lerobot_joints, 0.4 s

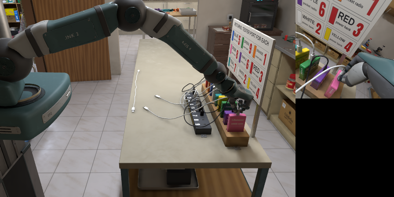R joints -20 66 65 4 21, 761 287 150, 7 25 -97, 99 7 8, 0, tips 17 37 124, 16 57 126, 7 45 63. Torso joints 800. Base. Camera 473 -588 639, -8 89 -45, 100 8 -1
{"j1.pos": -20.3, "j2.pos": 66.4, "j3.pos": 65.4, "j4.pos": 4.3, "j5.pos": 20.8, "grip.pos": 0, "thumb_x.pos": 17.5, "thumb_y.pos": 37.3, "thumb_z.pos": 124.4, "index_x.pos": 15.8, "index_y.pos": 57.5, "index_z.pos": 125.9, "middle_x.pos": 6.8, "middle_y.pos": 45.3, "middle_z.pos": 63.1, "t1.pos": 800.3, "forward.pos": 0.0, "left.pos": 0.0, "turn_left.pos": 0.0}

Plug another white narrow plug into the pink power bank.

{"j1.pos": -20.4, "j2.pos": 66.8, "j3.pos": 65.1, "j4.pos": 4.7, "j5.pos": 20.8, "grip.pos": 0, "thumb_x.pos": 18.5, "thumb_y.pos": 56.4, "thumb_z.pos": 117.4, "index_x.pos": 19.8, "index_y.pos": 37.5, "index_z.pos": 117.9, "middle_x.pos": 6.7, "middle_y.pos": 44.7, "middle_z.pos": 63.1, "t1.pos": 800.0, "forward.pos": 0.0, "left.pos": 0.0, "turn_left.pos": 0.0}
